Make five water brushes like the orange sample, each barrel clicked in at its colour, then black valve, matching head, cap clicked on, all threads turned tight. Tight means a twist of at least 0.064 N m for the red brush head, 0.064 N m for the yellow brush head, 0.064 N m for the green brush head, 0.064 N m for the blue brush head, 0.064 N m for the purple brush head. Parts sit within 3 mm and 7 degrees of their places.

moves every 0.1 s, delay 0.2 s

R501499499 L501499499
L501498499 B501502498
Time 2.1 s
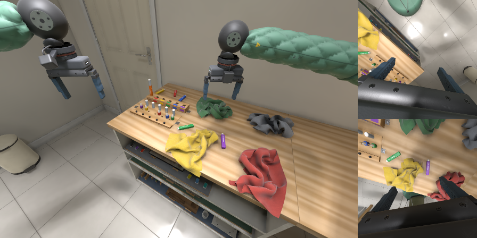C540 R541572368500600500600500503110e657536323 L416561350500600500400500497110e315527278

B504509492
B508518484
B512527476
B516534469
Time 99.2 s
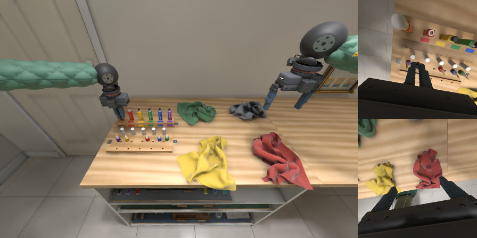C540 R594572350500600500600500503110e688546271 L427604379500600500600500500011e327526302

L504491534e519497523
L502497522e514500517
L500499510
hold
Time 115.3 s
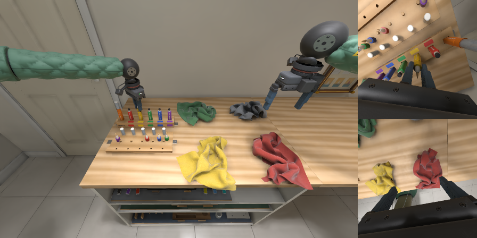C540 R594572350500600500600500503110e688546270 L443607397500600500435501576020e344525322

L499500499501553500500e502507504
L498500499500553500500
L499500499500553500500e503507505
L499500499500553500500
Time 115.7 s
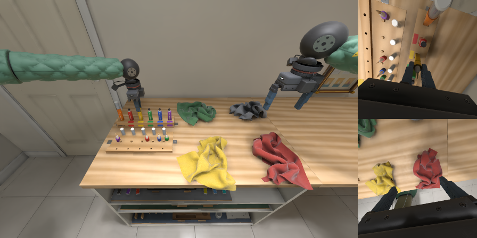C540 R594572349500600500600500503110e688546270 L443607397500600500506500600020e343528322

L499499499501553500500e502507504
L499499499501554500500
L499499499500554500500e502507504
L499499499500553500500
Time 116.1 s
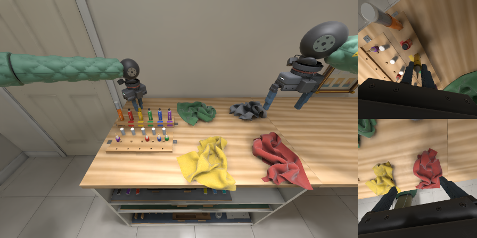C540 R594572349500600500600500503110e688546270 L443607397500600500574500567020e343530322

L499499499500552500500e502507504
L499499499500553500500
L499499499500553500500e504505505
L499499499500554500500
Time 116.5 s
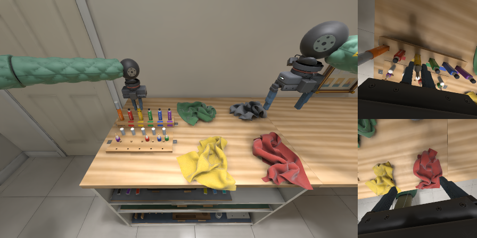C540 R594572349500600500600500503110e688546270 L443607397500600500600500497020e342533322

L499499499501549500500e503505504
L499499499501531500500
L499499499500512500500
hold
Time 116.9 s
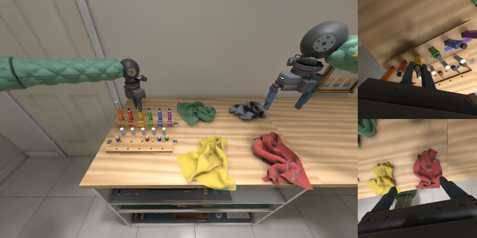C540 R594572349500600500600500503110e688546270 L443607397500600500573500432020e342534322

hold
L500499499500500500510
L500499499500500500507
hold
L499499499
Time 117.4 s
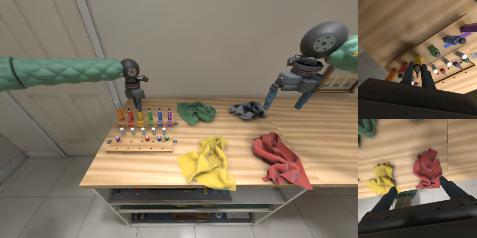C540 R594572349500600500600500503110e688546270 L443607397500600500570500428020e342535323

L499499499501496500500
L499499499501477500500
L499498499500456500500e503498503
L499498499500446500500
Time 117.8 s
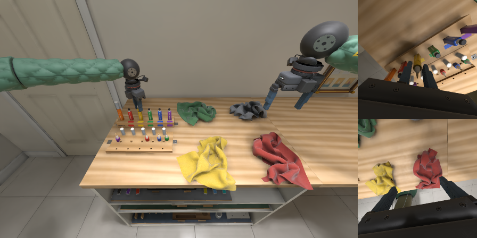C540 R594572349500600500600500503110e688546270 L443607397500600500574500432027e342535322

L499498499500442500500e505495504
L499500498500442500500
L499499499500442500500e505496504
L499499499500442500500
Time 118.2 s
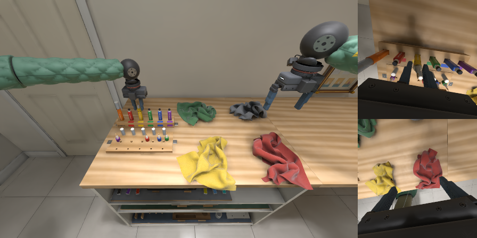C540 R594572349500600500600500503110e688546270 L443607397500600500600500503027e342533322

L499498499500443500500e505496504
L499499499500442500500e506493504
L499499499500443500500
L499499499500444500500e505497504
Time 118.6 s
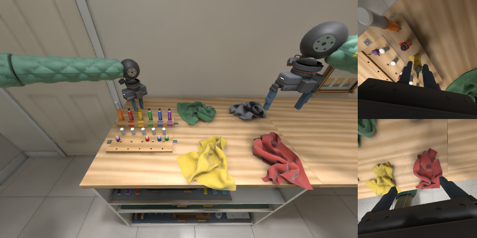C540 R594572349500600500600500503110e688546270 L443607396500600500564500577027e343531322

L499499499500443500500
L499498499500442500500e506494504
L499499499500442500500
L499498499500443500500e506494504
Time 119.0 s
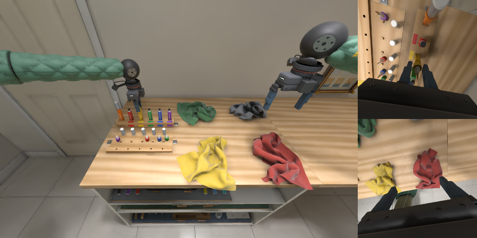C540 R594572349500600500600500503110e688546270 L443607397500600500488500599027e343528322

L499499499500443500500
L499498499500443500500e506494504
L499499499500443500500
L499498499500443500500e507493504
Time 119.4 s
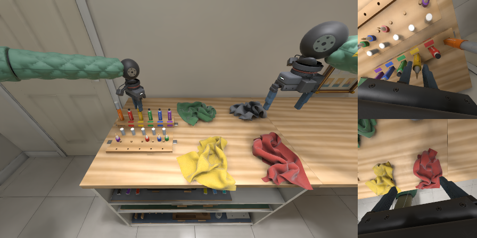C540 R594572349500600500600500503110e688546270 L443607397500600500418500558027e344525322

L500499499500443500500
L500498499500442500500e507492504
L499499499500442500500
L499498499500443500500e507492504
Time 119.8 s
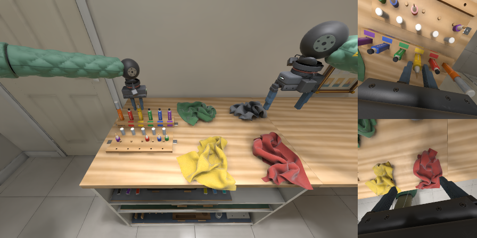C540 R594572349500600500600500503110e688546270 L443607397500600500402500478027e345521322

L499499498500443500500
L499498499500443500500e508492504
L499500499500443500500
L499498499501443500500e508492504
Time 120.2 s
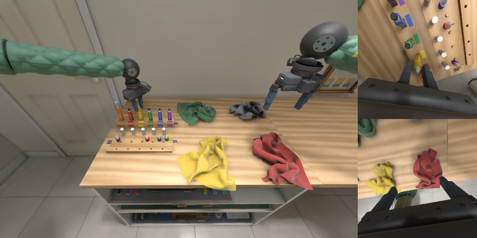C540 R594572349500600500600500503110e688546270 L443607396500600500450500413027e346518322

L499499498500447500500
L499498499500465500500
Le506498505
L499499499
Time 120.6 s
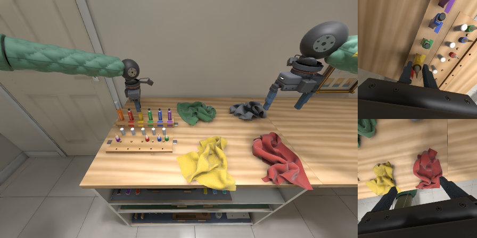C540 R594572349500600500600500503110e688546270 L443607396500600500525500403027e348514321

L499499499500500500497
hold
hold
L499499499500500500497
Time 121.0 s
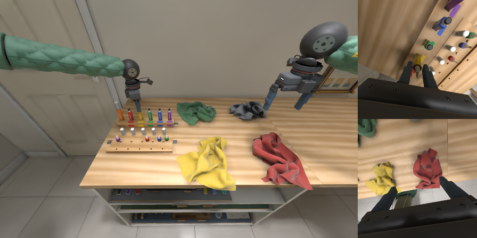C540 R594573349500600500600500503110e688546270 L443607397500600500530500405027e349513322

hold
L499499499500500500497
hold
L499499499500500500497
L499499498500504500500
L499499498500524500500
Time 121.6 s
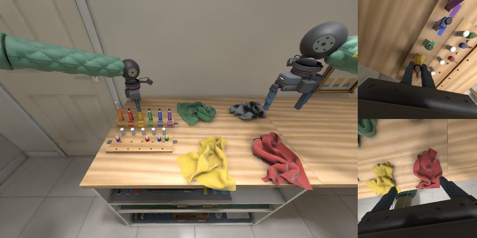C540 R594573349500600500600500503110e688546270 L443607397500600500530500405020e349513322

L499499499500544500500e499511504
L499499499500555499500
L500499499500557500500e500512505
L499499499500558500500
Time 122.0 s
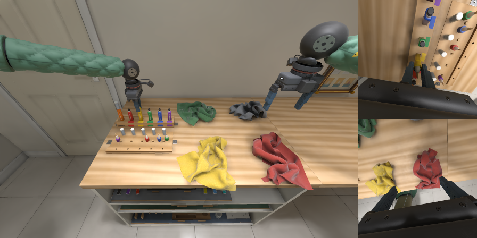C540 R594572349500600500600500503110e688546270 L443607397500600500488500401020e348515322

L500499499500557500500e500512505
L499499499500556500500e501510505
L499499499500557500500
L499499499500557500500e501511505
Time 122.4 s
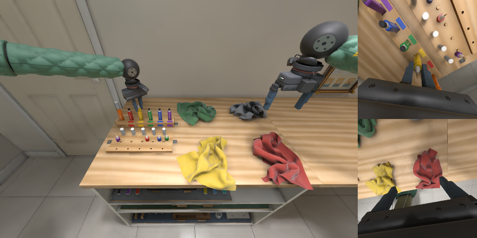C540 R594572349500600500600500503110e688546270 L443607397500600500418500443020e346519322

L499499499500558500500
L499499499500557500500e502509505
L499499499500558500500
L499499499500558500500e502509505
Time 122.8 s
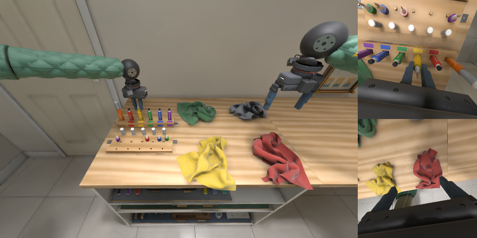C540 R594572349500600500600500503110e688546270 L443607397500600500402500522020e345523322

L499499499500558500500
L499499499500558500500e502509505
L499499499500558500500
L499499499500558500500e503507505
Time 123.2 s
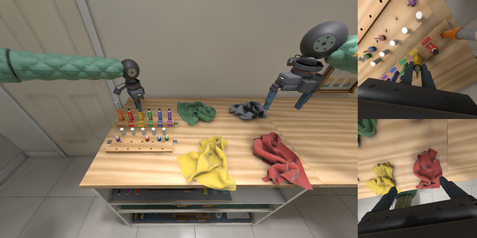C540 R594572349500600500600500503110e688546270 L443607396500600500451500587020e344526322

L499499499501557500500
L499499499501558500500e502507504
L499499499500557500500
L499499500500558500500e503508505
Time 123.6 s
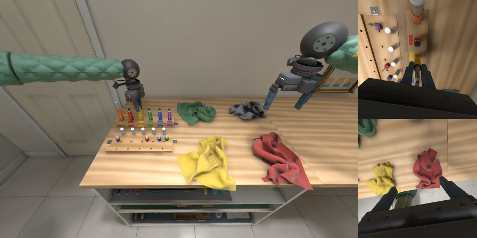C540 R594572349500600500600500503110e688546270 L443607396500600500531500595020e343529322

L499499499500557500500e502507504
L499499499501558500500
L499499499501558500500e501507503
L499499499500558500500
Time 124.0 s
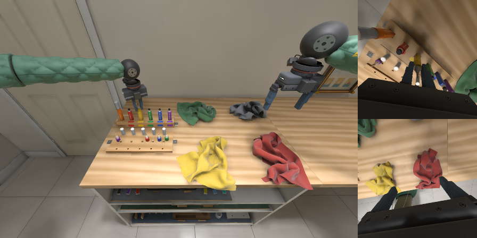C540 R594572349500600500600500503110e688547270 L443608396500600499591501540020e343532323

L499499499500558500500e503505504
L499499499500557500500
L499499499500554500500e504506505
L499499499500534500500
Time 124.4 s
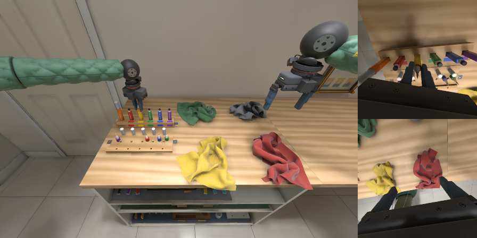C540 R594572349500600500600500503110e688546270 L443607397500600500591500459020e342534323

hold
L499499499500502500500
hold
hold
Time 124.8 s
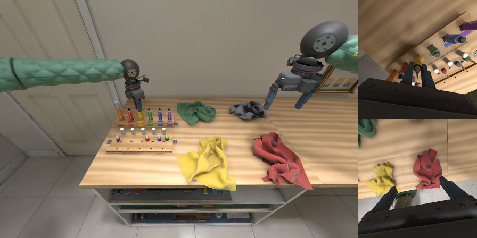C540 R594572349500600500600500503110e688546270 L443607397500600500567500426020e342535323

L499499499500500500507
hold
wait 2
L499498499500496500500
L499498499500477500500
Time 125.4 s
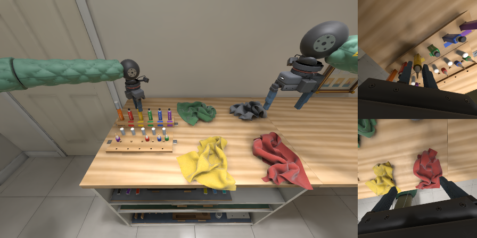C540 R594572349500600500600500503110e688546270 L443607397500600500567500426027e342535323

L499499499500456500500e505496504
L499499499500445500500
L500498499501443500500
L499499499500441500500e505496504
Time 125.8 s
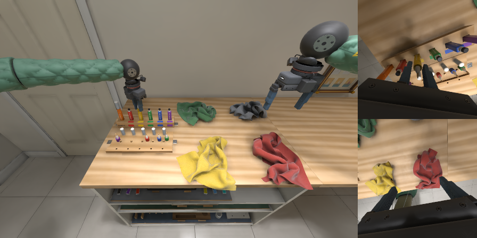C540 R594572349500600500600500503110e688546270 L443608397500600499587500451027e342534323

L499499499500442500500
L499498499500443500500e505496504
L499499498500443500500
L499499499500443500500e505496504
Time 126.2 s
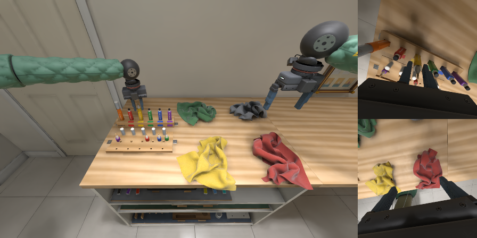C540 R594572349500600500600500503110e688546270 L443607397500600500595500532027e342532322

L499499499500443500500
L499498499500443500500e505496504
L499499499500444500500e506494504
L499499499500443500500
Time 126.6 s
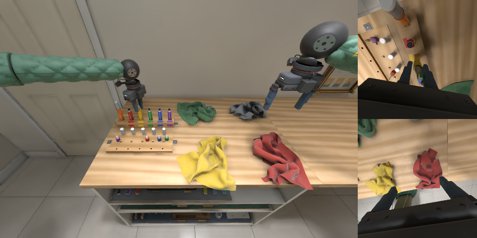C540 R594572349500600500600500503110e688546270 L443607397500600500540500592027e343530322

L499498499500442500500e506495504
L499499499500443500500
L499499499500442500500e507494505
L499499499500442500500
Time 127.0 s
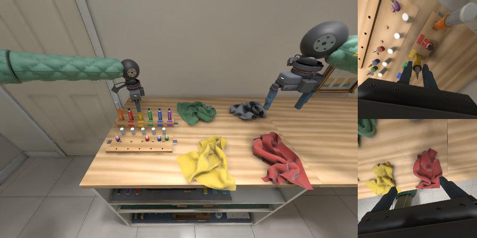C540 R594572349500600500600500503110e688546270 L443607397500600500459500591027e343527322

L500498499500442500500e506494504
L499499499500442500500
L499498499500443500500e507493504
L499499499500444500500
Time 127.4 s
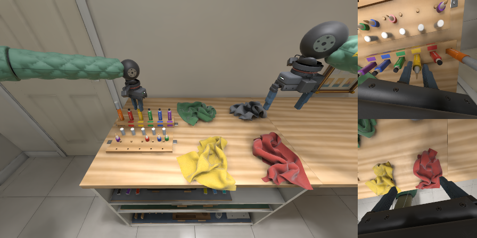C540 R594572349500600500600500503110e688546270 L443608397500600500405500530027e344524322

L500499499500442500500e507492504
L499499499500443500500
L499498499500443500500e507492504
L499498499500444500500
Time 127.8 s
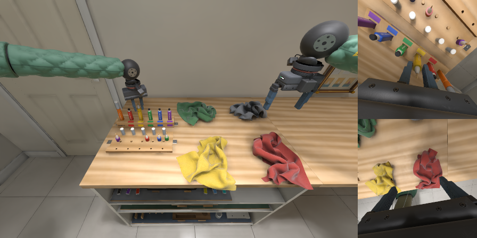C540 R594572349500600500600500503110e688546270 L443608397500600500413500450027e346520322

L499498499501442500500e507492504
L499499498501443500500
L499498499500447500500e508491504
L499500499500466500500
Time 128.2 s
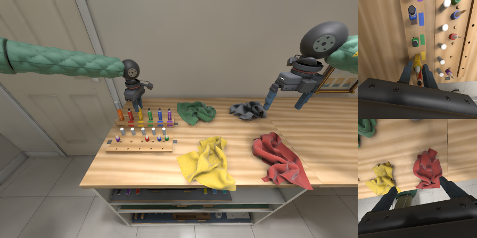C540 R594572349500600500600500503110e688546270 L443608397500600500479500402027e347516322

L500498499500486500500
L499499498
L498499499500500500497
hold
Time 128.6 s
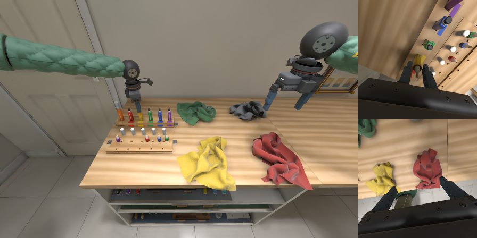C540 R594573349500600500600500503110e688546270 L443608397500600500530500405027e348513322

hold
L500498499500501500497
hold
L499499499500500500497
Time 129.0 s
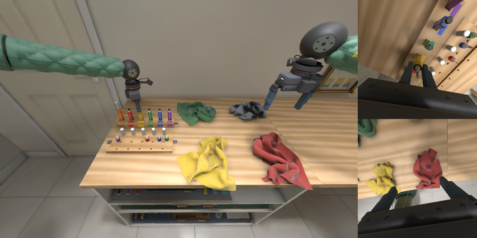C540 R594573349500600500600500503110e688546270 L443608397500600500530500405024e348513322

hold
L499499499500500500497
L499499499500504500500
L499499499500523500500
L499499499501544499500e500511504
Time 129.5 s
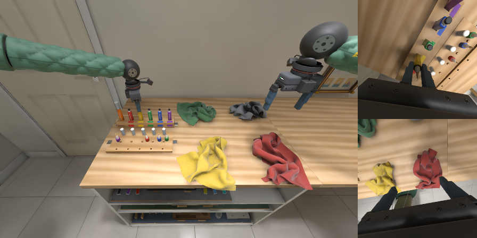C540 R594573349500600500600500503110e688546270 L443608397500600499529500404020e348513322

L499499499500555499500
L499499499500557500500e500512505
L499499499500557500500
L499499499500557500500e500512505
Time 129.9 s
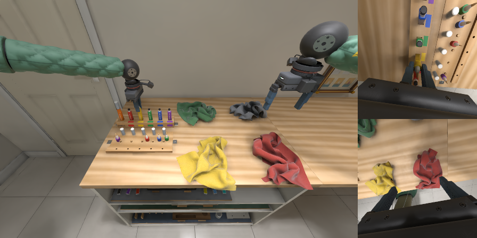C540 R594572349500600500600500503110e688546270 L443607396500600500477500403020e347516322

L499499499500558500500e501511505
L499499499500558500500
L499499499500558500500e501511505
L499499499500558500500
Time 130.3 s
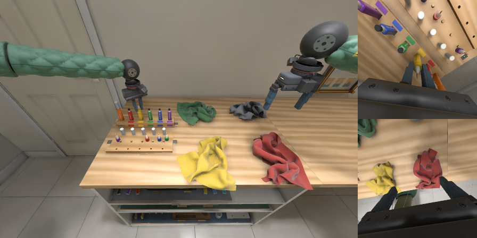C540 R594572349500600500600500503110e688546270 L443608396500600500413500451020e346520322

L499499499500556500500e502509505
L499499499500557500500
L499499499500559500500e502508505
L499499499500558500500
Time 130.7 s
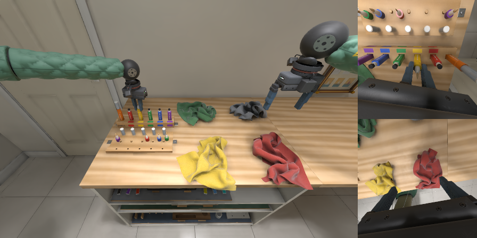C540 R594572349500600500600500503110e688546270 L443608397500600500405500531020e344524322

L499499499500557500500e503507505
L499499499500557500500
L499499499500557500500e502507504
L499499499500557500500
